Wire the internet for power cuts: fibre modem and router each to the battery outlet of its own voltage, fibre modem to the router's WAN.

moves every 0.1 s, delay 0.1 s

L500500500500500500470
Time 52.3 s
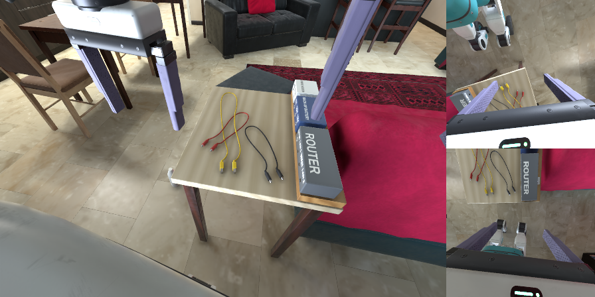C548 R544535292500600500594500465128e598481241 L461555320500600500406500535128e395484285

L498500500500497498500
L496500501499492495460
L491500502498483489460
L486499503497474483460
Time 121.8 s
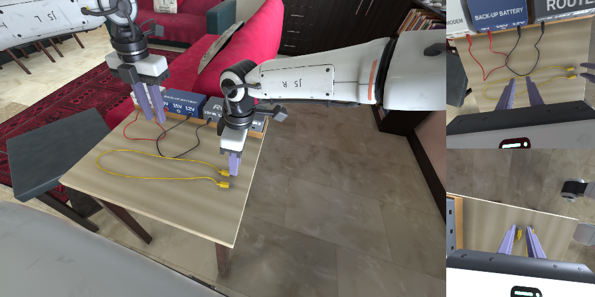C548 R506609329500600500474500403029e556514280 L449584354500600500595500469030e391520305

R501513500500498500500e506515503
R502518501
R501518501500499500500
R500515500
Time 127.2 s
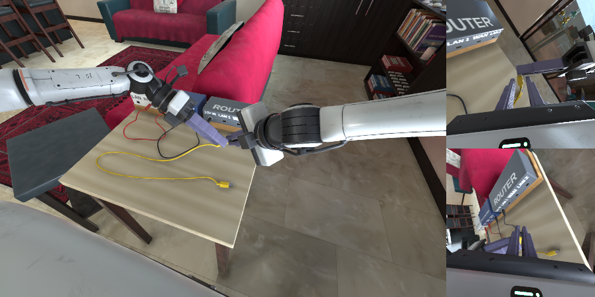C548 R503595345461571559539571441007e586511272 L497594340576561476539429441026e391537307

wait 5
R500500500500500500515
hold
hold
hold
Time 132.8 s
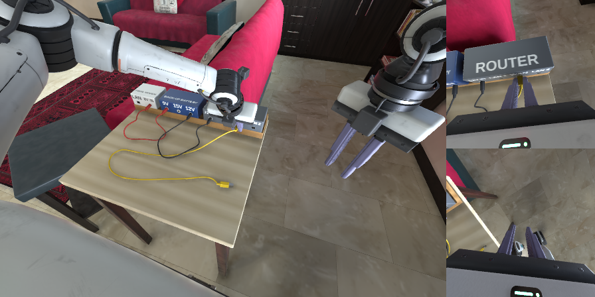C548 R561582312500600500556500417029e601493252 L509608373516586549595500469014e433519323

L504498514504500498500
hold
hold
L502498511502500499500
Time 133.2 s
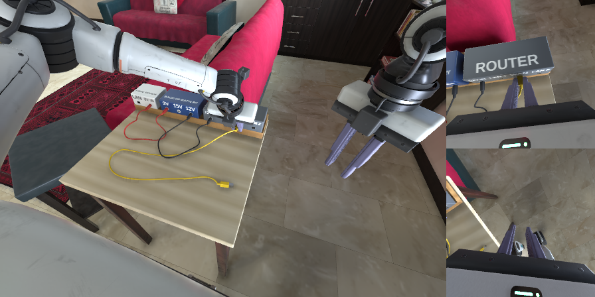C548 R561582312500600500556500417029e601493252 L510608374516586549595500469014e433520324

L501498507501500500500
L500499503500500500500
L499500500500500500500
L499500499
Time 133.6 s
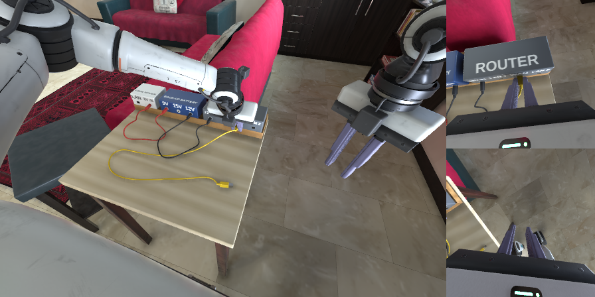C548 R561582312500600500556500417029e601493252 L509608373515587548595500469014e432519323

L499500498
hold
hold
L499500498499500500516
hold
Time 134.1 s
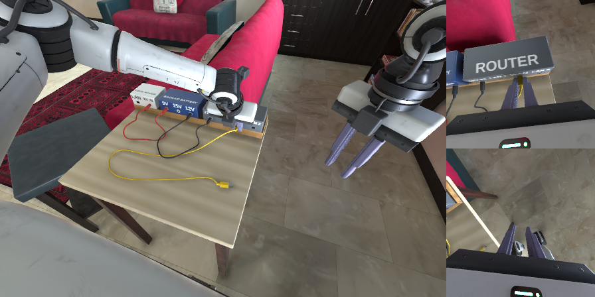C548 R561582312500600500556500417029e601493252 L509608373516586548595500469014e432520323

hold
hold
hold
hold
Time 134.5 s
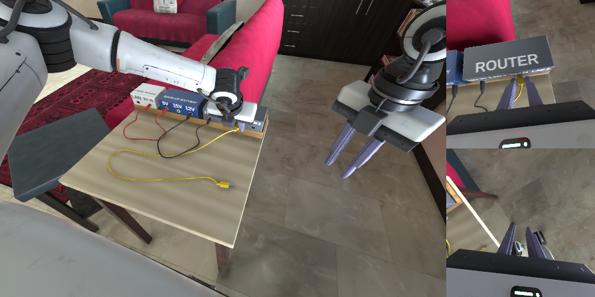C548 R561582312500600500556500417029e601493252 L509608373516586548595500469030e432519323

hold
hold
R496501501500502500500 L499496498
R490504502500504500500 L498490494
R481507503500508500500 L495482489
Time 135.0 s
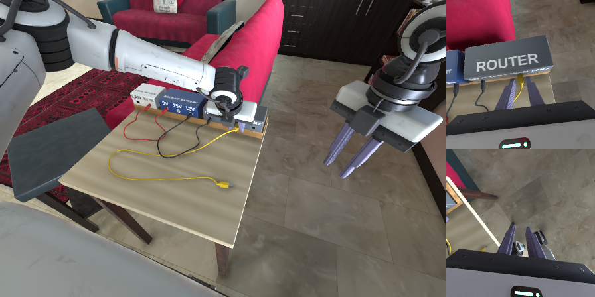C548 R559583312500600500553500415029e600493253 L508606371516586548595500469030e431518323

R472510504500511500500e480496514 L491476484499500501500
R464512506501514500500e473496519 L481472483496499501500
R458514507501517500500e469498521 L470472484493499502500
R455516507500519500500e466501523 L460476487491500504500
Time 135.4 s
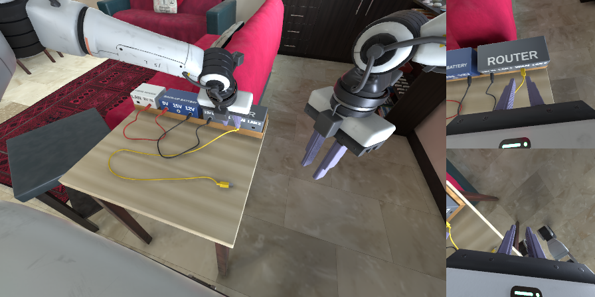C548 R542589314501600500531499405029e588492261 L498593364514590542595500470030e421512319

R455517507500519500500e464503522 L455481490489500504500
R454516507501518501500e463505520 L453486492487500504500
R455516507501518501500 L451490491487500505500
R455517508501518500500 L450492491487500505500
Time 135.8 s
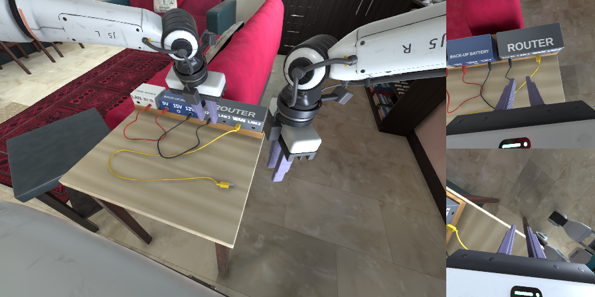C548 R522597317500600500503500400029e572494270 L478587359508596525595500469030e406510313

R457518507500517500500 L450494492487500505500
R463521506500512501500e477524516 L451495492488500505500e478503487
R472523505501507501500e490530515 L454495492488500504500e481502488
R482518503e495524511 L460495493489500504500
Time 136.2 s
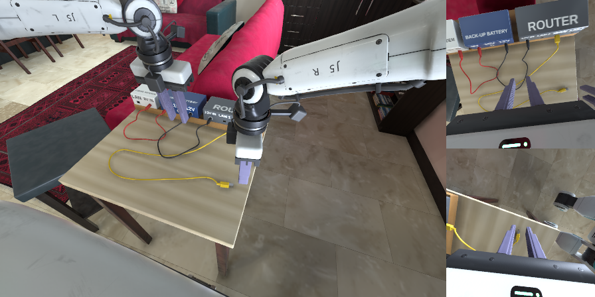C548 R508605319500600499487499401029e560504277 L460585356504599510595499469030e395512306

R489511502501501500500e497514506 L467496494492500504500
R496505501 L477498496495500503500
L487499498496500502500
L494500499
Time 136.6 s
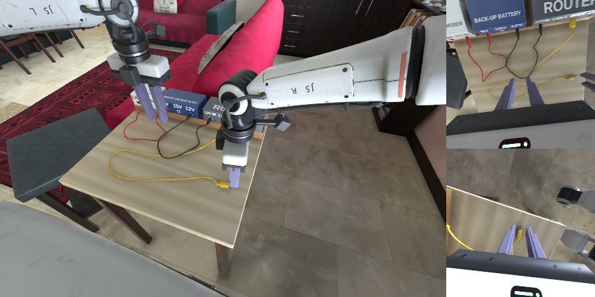C548 R505608320500600500486500401029e559508278 L449584354501600501595500469030e392514304

R500500500
hold
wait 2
R500503500
R500507500500499500500
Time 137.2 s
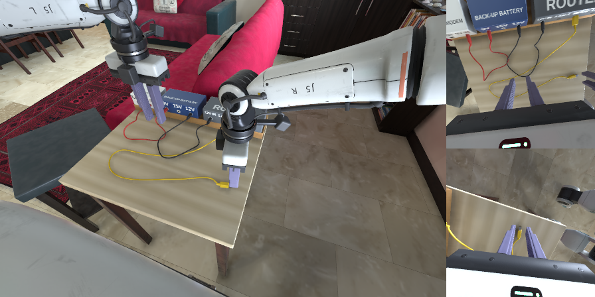C548 R505608320500600500486500401029e559508278 L449584354500600500595500469030e392514304

R500514501500497500500e502513504
R500518501500496500500e503520506
R500518501
R500515500
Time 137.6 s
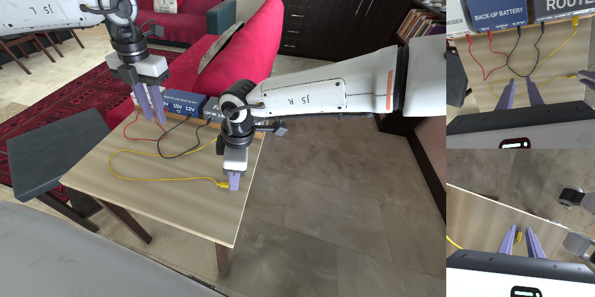C548 R505614320500600500490500400029e560515280 L449584353500600500595500469030e392513304

R500511500
R500507500e503509502
hold
hold
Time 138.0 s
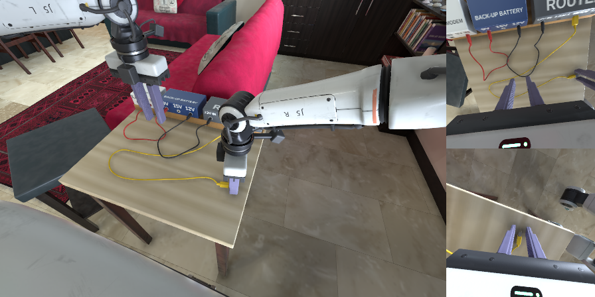C548 R505619320500600500490500400029e560518281 L449584354500600500595500469030e392513304

hold
R500500500500500500471
hold
hold
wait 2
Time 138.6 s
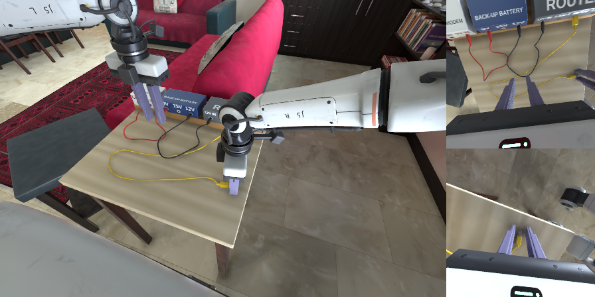C548 R505619320500600500490500400012e560518281 L449584354500600500595500469030e392514304

hold
hold
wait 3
R500496501 L502500500499501498500
R500491501500499501500 L506499499499502495500
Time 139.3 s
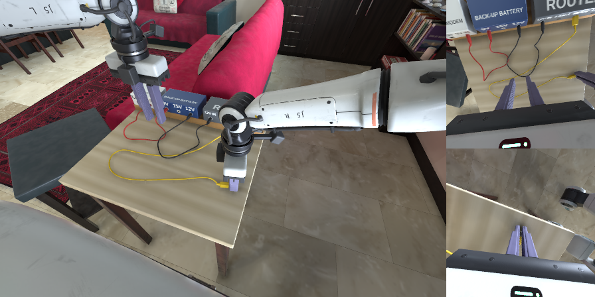C548 R505617320500600500491500400007e560518281 L450584353502600499595498468030e392514304

R500484503501499501500 L511498497498504491500
R499477504502498501500 L517498495497506487500
R499470508504496502500 L522498494496509483500
R499468512507492504500 L527497492495511479500
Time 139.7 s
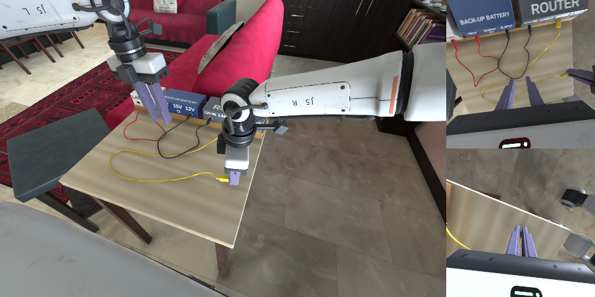C548 R505606323497600505495505400007e563512279 L458583351523597493588476458030e390517303

R499474518513487507500 L530496491496511477500
R498481523518483508500 L530496491497510476500
R498487525521481508500 L530497491498510475500
R498491526523481508500 L529497492498510475500
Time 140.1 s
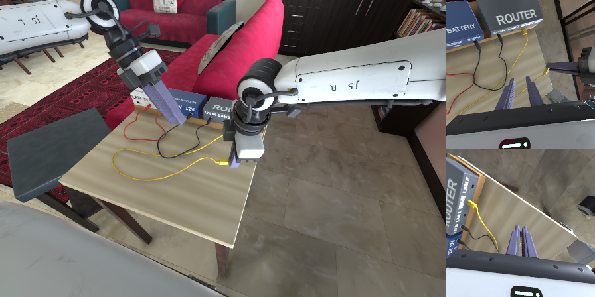C548 R504599333481594529519533407007e574507275 L471582347554582483566446447030e386523301

R498493526525481506500 L530499492499509477500
R498493525525482505500 L531502492500507478500
R497493521522485503500 L529508491501505483500
R498495516519489502500 L525514492501503490500
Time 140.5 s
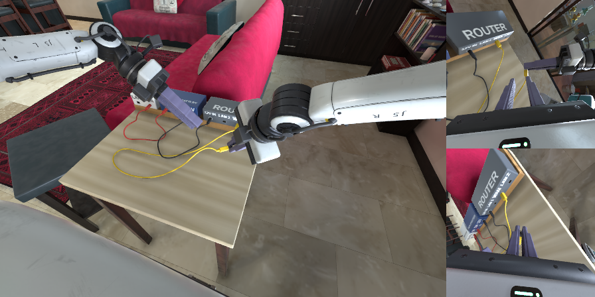C548 R503596342466579551535561429007e582507272 L482583345572566478544432442030e386530302

R499496511513493501500 L520515493500501495500e506505506
R499498507508495501500 L515513495500500497500e505502505
R499498504504498500500 L509509497500500498500
Re500501500 L505505498
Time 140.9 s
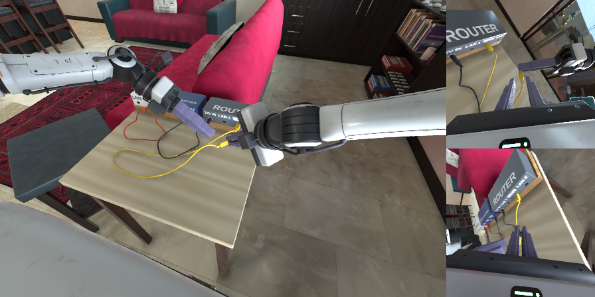C548 R502595345461571559539570441007e586511272 L490589342576561477539429441030e388532304

L502502499
hold
hold
hold
hold
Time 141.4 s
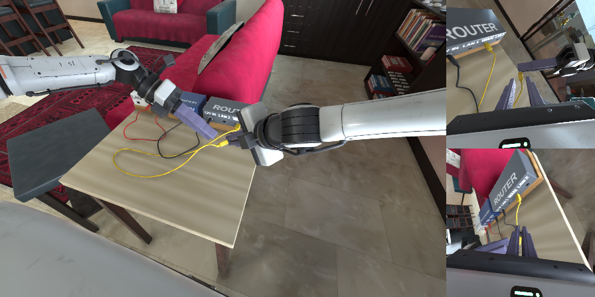C548 R502595345461571559539570441007e585510272 L490589342576561477539429441030e388532304

L502502499
L505504498
L509507496
L512509495
L512510495
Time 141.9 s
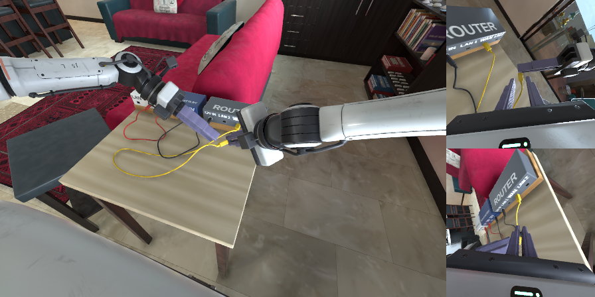C548 R502595345461571559539570441007e585510272 L493591341576561477539429441030e390532306

L510508496
L507506498
L504504499
hold
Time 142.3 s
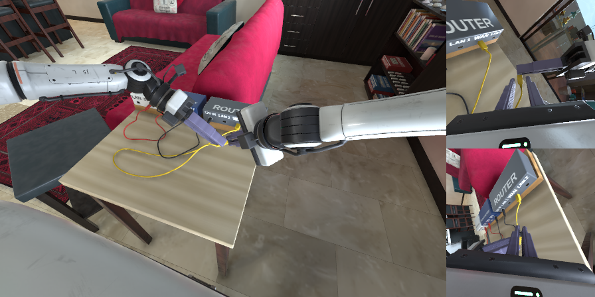C548 R502595345461571559539570441007e585510272 L497594340576561477539429441030e392533307

hold
L500500500500500500470
hold
hold
hold
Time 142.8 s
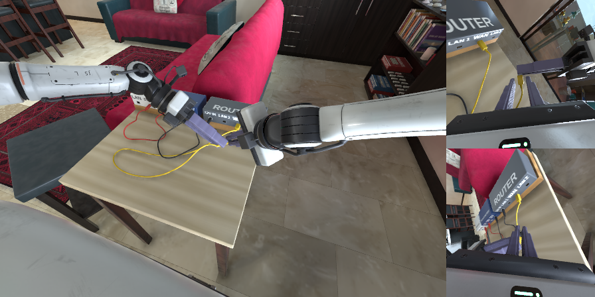C548 R502595345461571559539570441007e585510272 L497594340576561477539429441017e392533307

hold
hold
hold
hold
R500500500500500500515
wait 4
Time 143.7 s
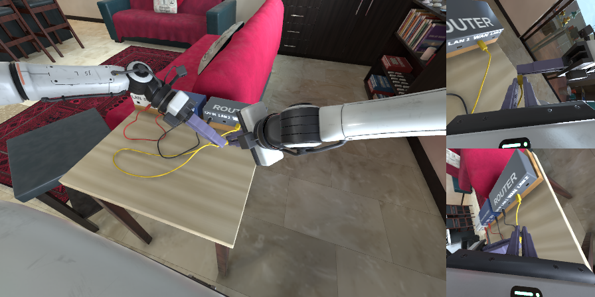C548 R502595345461571559539570441022e585510272 L497594340576561477539429441014e392533307

hold
R501499499
R503496497
R505491493500500500504
R508486488
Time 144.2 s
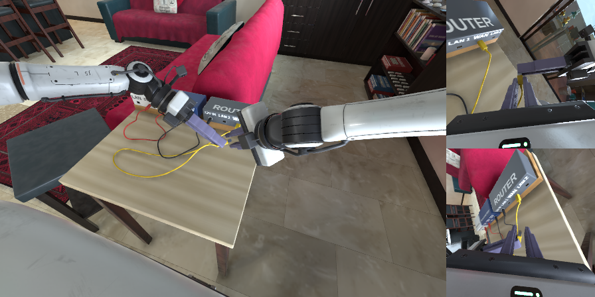C548 R504593344461571559539570441022e587509271 L497594340576561477539429441014e392533307

R512481482499500499507e510477484 L498500501
R518477478497500498500e508466478 L494500504501499502500
R523481478493500496500e506466477 L486500508502498504500
R526489481489500493500e506478482 L478501512503496506500
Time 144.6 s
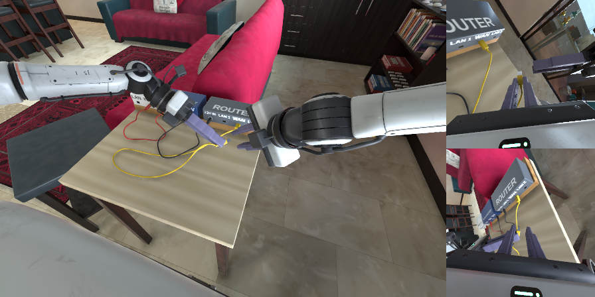C548 R511584335464575555541566437029e591497262 L494594341574564479542431441014e391532306

R525495484487500491500e506489488 L469503517504494508500
R522497486486499492500e505496493 L462503522506493510500
R520498488487499493500 L458503524506492511500
R519500490489500493500 L457502525506492512500e488493487
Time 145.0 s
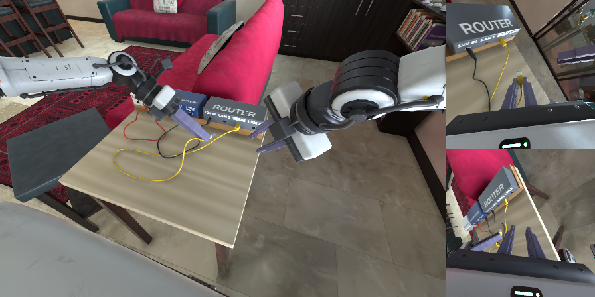C548 R521582330472586542548550428029e594494259 L480595349568573490555441441014e385530301

R517501491490500493500 L457503525507491511500e489492487
R515500492491500494500 L457503525508491511500e488495486
R513500492492500495500 L456503524507491510500
R513500493492500495500 L456503525507491510500
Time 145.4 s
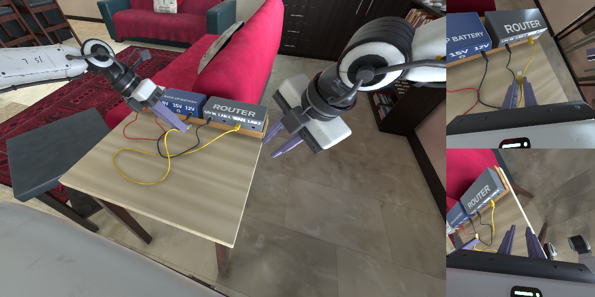C548 R528582326481594528552533422029e594495259 L459597360553584508573459445014e380528295

R513501494492500495500 L457503525508491510500
R512500495493500495500 L457502525509490510500
R511500494494500495500 L457503525509490509500
R510500494494500496500 L456504525508491508500
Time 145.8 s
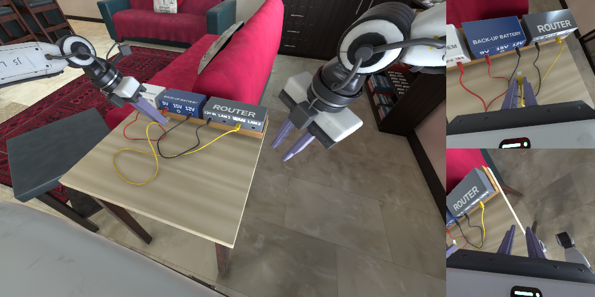C548 R534582323489598517554521419029e592495260 L440598371539589525585476452014e376530290

R510500495494500496500 L456505525508492507500
R509500496495500497500 L458506525508492506500
R508500496495500497500 L458508524507493506500
R509500496495501497500 L459509524506494505500
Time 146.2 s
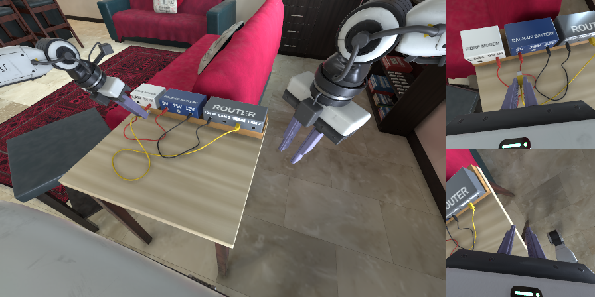C548 R537582321493599510555512418029e591496261 L423600380528589537591488460014e374532287

R508500496495500496500 L460511524506494504500
R507500496496500497500 L462511524505495504500
R506500497497500498500 L472511522504496504500e506497508
R505500498497500498500 L489510518503497503500e509495511
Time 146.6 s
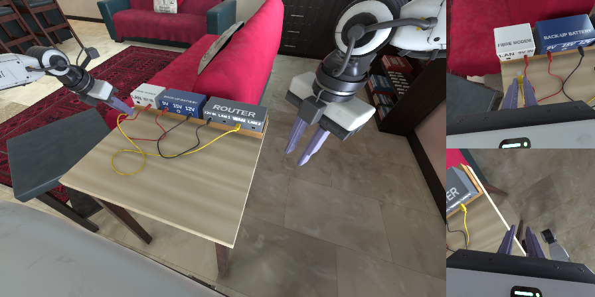C548 R541582319497600504555504417029e590496262 L406605390519587545594497467014e375532289

R504501498 L499507514502498502500
R504501498498500499500 L502505509
L502503504500499501500
R501500500499500499500
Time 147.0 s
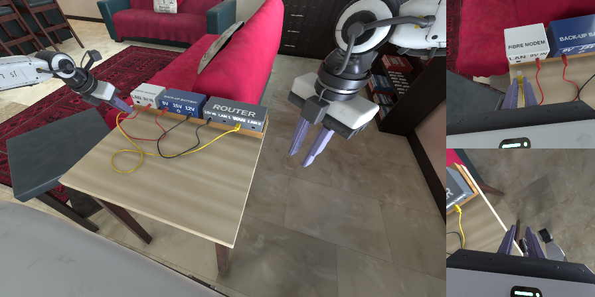C548 R543582319499600500555501417029e590496263 L405608396515586548595500469014e378531293

hold
hold
hold
hold
hold
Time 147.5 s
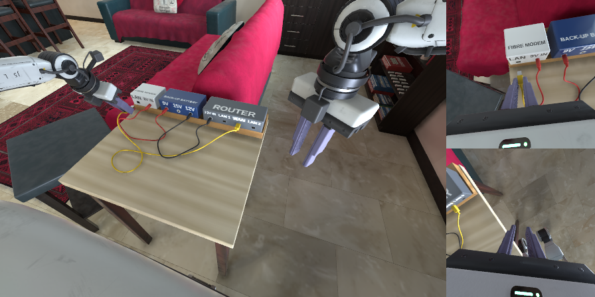C548 R543582319500600500555500417029e589496263 L405608396515587548595500469014e378531293

hold
L501500504
L503500508
L504500510
L504499510
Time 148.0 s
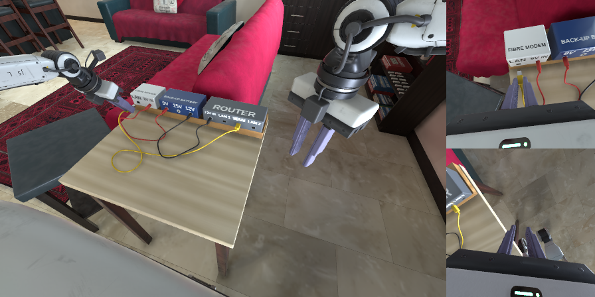C548 R543582319500600500555500417029e589496263 L406608398515587547595500469014e380530295

L503499509
L502500507
L502500506
L502500505
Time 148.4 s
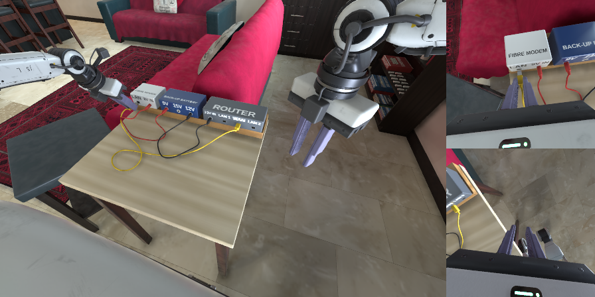C548 R543582319500600500555500417029e589496263 L407608402515587548595500469014e383530298

L502500505
L502500505
L501500506501500500500
L502500508502500499500
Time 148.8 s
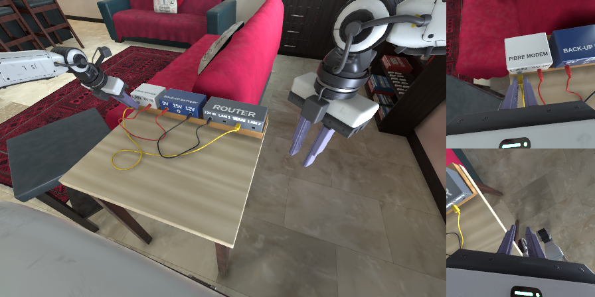C548 R543582319500600500555500417029e589496263 L408608404515586548595500469014e384530300

L503499510
L504498511503500499500
L504498514
L504498515504500499500
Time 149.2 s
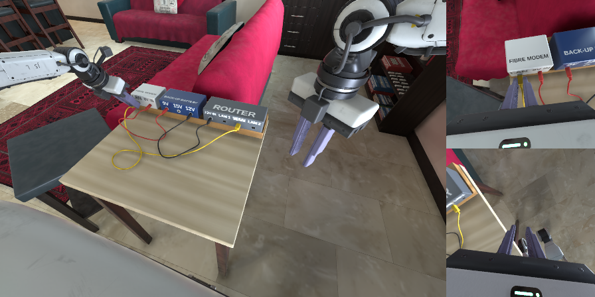C548 R543582319500600500555500417029e589496263 L408608406516586548595499469014e386530302

L504497513
R500501501 L505497514
hold
L505497514505499499500
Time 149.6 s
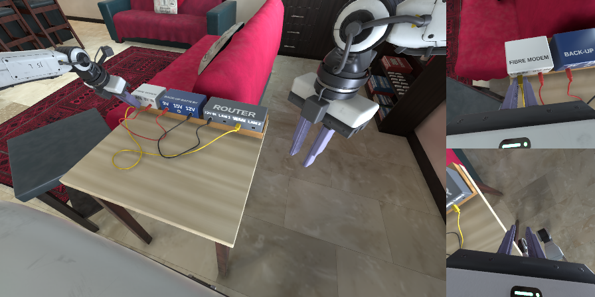C548 R543582319500600500555500417029e589496264 L408608406516586548595499469014e386531303

hold
hold
L504498511503500500500
L502498507502500500500
